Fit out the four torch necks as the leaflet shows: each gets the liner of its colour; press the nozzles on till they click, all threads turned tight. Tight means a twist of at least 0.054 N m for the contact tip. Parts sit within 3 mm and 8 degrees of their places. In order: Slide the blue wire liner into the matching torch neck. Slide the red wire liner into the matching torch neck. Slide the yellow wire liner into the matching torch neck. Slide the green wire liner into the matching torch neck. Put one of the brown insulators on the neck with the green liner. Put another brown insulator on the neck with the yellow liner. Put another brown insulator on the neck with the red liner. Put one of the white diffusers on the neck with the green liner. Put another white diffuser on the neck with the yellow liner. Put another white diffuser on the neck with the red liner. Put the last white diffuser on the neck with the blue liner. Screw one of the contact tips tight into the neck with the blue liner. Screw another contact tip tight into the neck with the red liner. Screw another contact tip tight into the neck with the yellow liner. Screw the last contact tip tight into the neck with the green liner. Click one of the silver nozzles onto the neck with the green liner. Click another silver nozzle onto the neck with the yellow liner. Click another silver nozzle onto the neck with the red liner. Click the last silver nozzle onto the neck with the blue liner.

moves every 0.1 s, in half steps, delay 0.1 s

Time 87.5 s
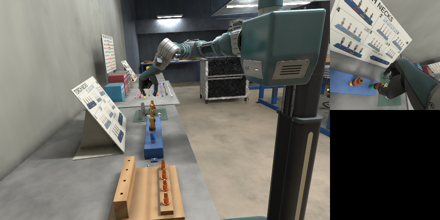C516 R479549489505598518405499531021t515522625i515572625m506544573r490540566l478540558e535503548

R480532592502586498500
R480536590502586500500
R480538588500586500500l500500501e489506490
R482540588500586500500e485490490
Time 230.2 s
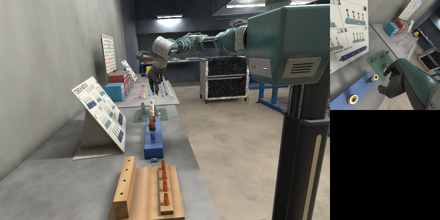C516 R486547495502600501466500594018t515524625i515570625m507544574r490540566l479539560e536494540

R504542573501586496500
R504544573500586498500
R505550571498586498500
R505558571498586498500
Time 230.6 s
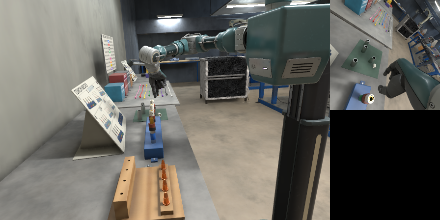C516 R486556510504600499525500597018t515524625i515570625m507544574r490540566l479539560e536495541

R504564573498584498500
R504570577498582498500e492478497
R503572579498580500500
R502566573500568502500e483478490
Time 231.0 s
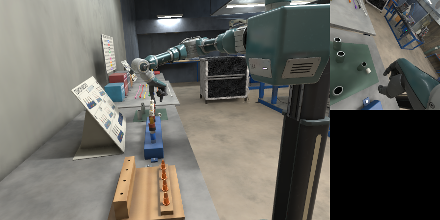C516 R487569525505600495574499567018t515524625i515570625m507544574r490540566l479539560e537498541

R506562559498552500500e487508490
R502542533500528502500
R504530513500514500500
R502514500
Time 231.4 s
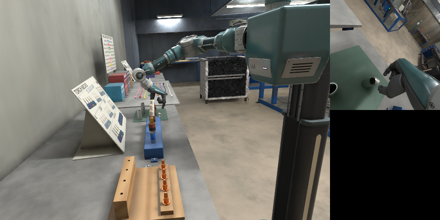C516 R487581537503600493594500535018t515524625i515570625m507544574r490540566l479539560e535497539

R502504498
hold
R502500498
hold
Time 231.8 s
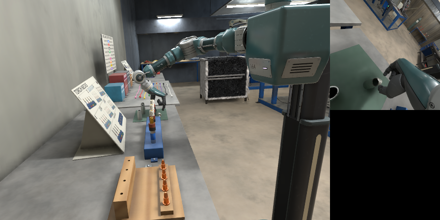C516 R487583537503600493594500533018t515524625i515570625m507544574r490540566l479539560e534498539

hold
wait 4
R504508497
R504520497
R506530497
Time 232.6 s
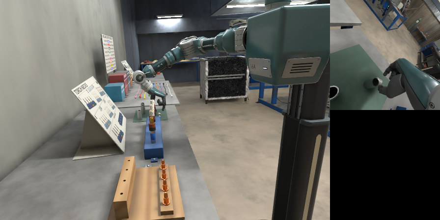C516 R487584537503600493594500534018t515524625i515570625m507544574r490540566l479539560e534499539

R504530497
R504524497
R502516498
R502508498
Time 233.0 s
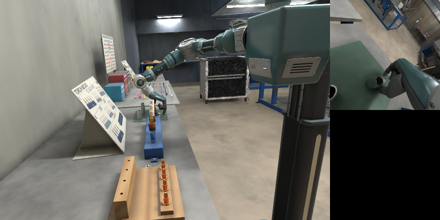C516 R488590537503600493594500534018t515524625i515570625m507544574r490540566l479539560e533501538

hold
hold
Ri499500500
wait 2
R503498496t500506500i500495500
R503496496
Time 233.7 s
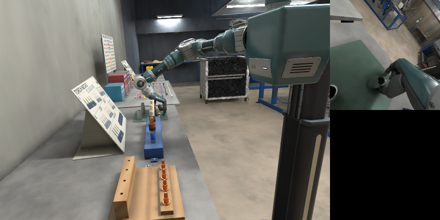C516 R488591537503600493594500534018t515524625i515570625m507544574r490540566l479539560e532502537

Rt500506500i500495500
R502494498t500505500i501495500
R502484498500498500500t500505500i501495500
R504468499500492500500t500505500i501495500
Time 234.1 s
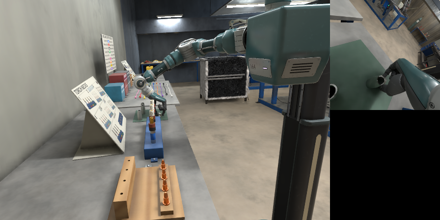C516 R488590537503600493594500534008t515531625i515564626m507544574r490540566l479539560e533501537

R504444501502474500500t500504499i500497499
R503426504502454500500t500506498i500494498m500500497r500500498l500501498
R502426512500444500500r500500497l501500497
R503444523500442500500t501508498i501492499m500500497r500500497l501500497
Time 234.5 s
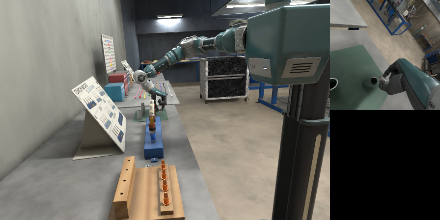C516 R488581537504600494587500549006t515532625i515563626m507544573r490540565l479539559e536497540

R505474539502438500500m500500497r500500497l501500498
R505500551502434500500i501493498m500500497r500500497l500501498
R506520561502426500500e545498526
R505530567502420500500m500500497r500501498l500501498e553502529
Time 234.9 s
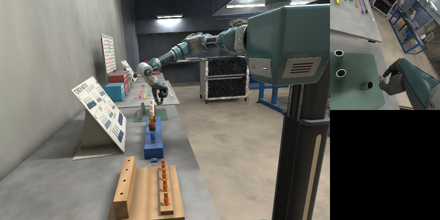C516 R488574545506600496559500581006t515532625i515562626m507544569r490540561l479539556e544494545

R505536571502418500500e560504530
R507542572502422502500
R506542559502436502500
R506542545502452502500
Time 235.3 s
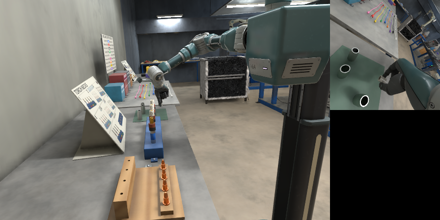C516 R489581559508600499508500600006t515532625i515562626m507544566r490541560l479540554e555494551

R501532524502474502500
R503522508
R500510498500498502500
R502504498
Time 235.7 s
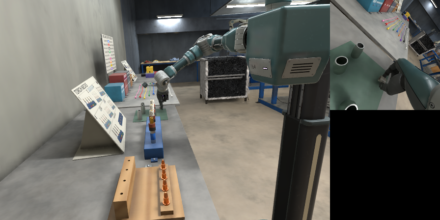C516 R489588565507600502486499599006t515532625i515562626m507544566r490541560l479540554e559496552

hold
hold
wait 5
R502500498
R502502498
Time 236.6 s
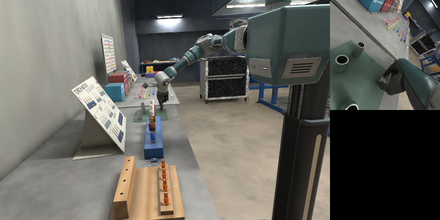C516 R489589565507600501486500599006t515532625i515562626m507544566r490541560l479540554e559496552

R502502498
hold
R502500498
hold
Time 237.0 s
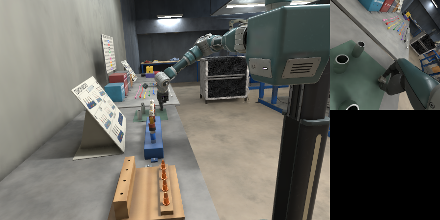C516 R489590565507600501486500599006t515532625i515562626m507544566r490541560l479540554e559496552

R502500498
R502500498
hold
R502500498
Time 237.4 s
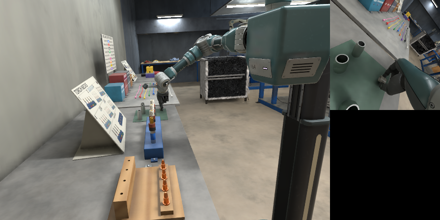C516 R489590565507600501486500599006t515532625i515562626m507544566r490541560l479540554e559496552

R502500498
hold
hold
Rt500506499i501495499
Rt500502500i500498500
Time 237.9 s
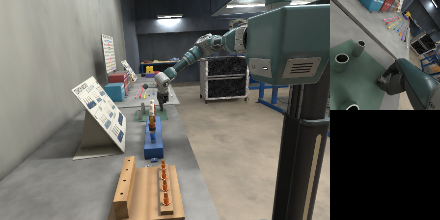C516 R489590565506600501486500599006t515532625i515562626m507544566r490541560l479540554e559496552

Rt500499500i500501500
Rt500499500i500501500
Rt500498500i500502500
Rt500498500i499502500
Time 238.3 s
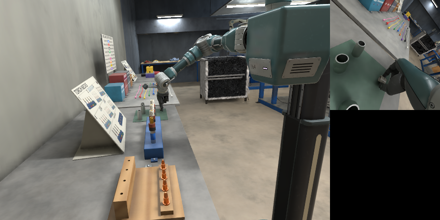C516 R489590565506600501486500599008t515531625i515563626m507544566r490541560l479540554e559496552

Rt500494499i499505499m500500501r500500501l500500501
Rt500494499m500500502r500500502l500499502
Ri500503500l500499504
Rt500499500m500500502r500500502l500499504
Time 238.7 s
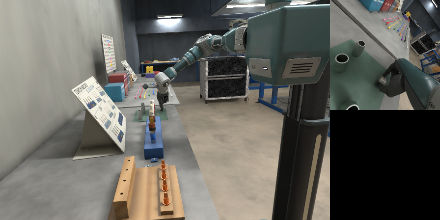C516 R489590565507600501486500599015t515526625i515568625m507544567r491541561l479540555e559496552

Rm499500502r500500502
hold
R500498498500500498500m500500502r499500502l501500501
R498498498501500490500m500500502
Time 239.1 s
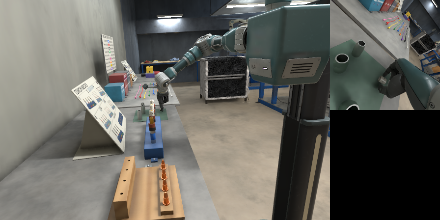C516 R489590565507600501486500599017t515525625i515569626m506544570r490541563l478539559e559496552

R496498497503500480500m500500502r500500502
R494500497506498473500m500500502
R494500497506498471500m500500502
R494500497506498469500m500500502r500500501
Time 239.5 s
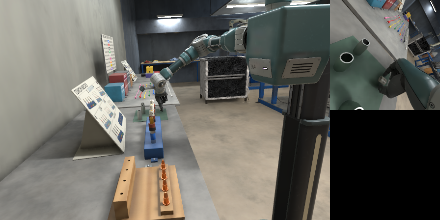C516 R489591565521598504485499599017t515525625i515569626m506543572r490541565l479539559e553496550

R496500497504500468500m500500502
R496500497504500468500
R494500497506500469500
R494502497506498469500
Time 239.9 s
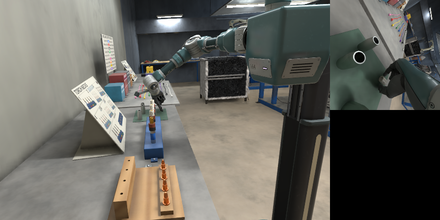C516 R488591565541591506485500599017t515525625i515569626m506543574r490541566l479539559e542497545

R494502497507498467500
R496502497506498469500
R496502497504498470500
R496502497504500472500
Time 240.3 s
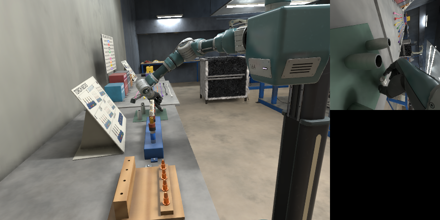C516 R487591565560579510484500599016t515525624i515569626m506543574r490541566l479539559e531501536

R498502498505500475500
R500500498504498484500
R502498498
R502496498500500500500
